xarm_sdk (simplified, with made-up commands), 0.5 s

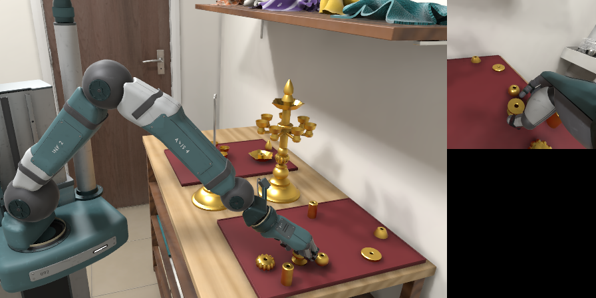R 499 460 42, -8 49 -87, 98 18 1, 31, tips 15 15 124, 16 78 125, 6 44 74. Base. Camera 901 -187 619, -67 63 -39, 68 73 3
arm.set_servo_cartesian([499.0, 460.3, 41.6, 179.3, -29.9, 100.4])
arm.set_gripper_position(273)
arm.move_thumb(15.2, 15.0, 124.1)
arm.move_index(15.5, 78.0, 125.2)
arm.move_middle(6.2, 43.8, 74.3)
base.move(0.0, 0.0, 0.0)

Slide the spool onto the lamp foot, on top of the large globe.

arm.set_servo_cartesian([498.7, 462.0, 36.8, 179.2, -29.9, 100.4])
arm.set_gripper_position(41)
arm.move_thumb(15.2, 27.1, 123.8)
arm.move_index(15.7, 64.8, 124.0)
arm.move_middle(6.2, 43.8, 72.8)
